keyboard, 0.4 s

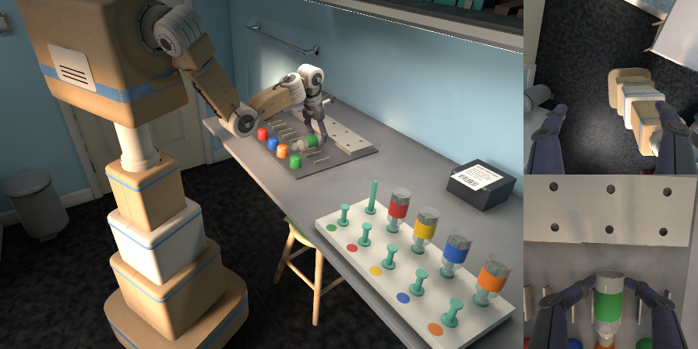R 170 634 1123, 15 98 8, 45 0 -89, 38, tips 0 -29 146, 0 25 147. L -444 471 1387, 0 100 0, 80 0 -60, 126, tips 0 75 146, 0 -74 147. Base. Camera 671, -2 57 82, 100 4 0

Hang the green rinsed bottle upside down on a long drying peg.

R> d22 r47 s34 i2 e2 l10 x17 thumb 0 7 -3 index 0 -10 -3
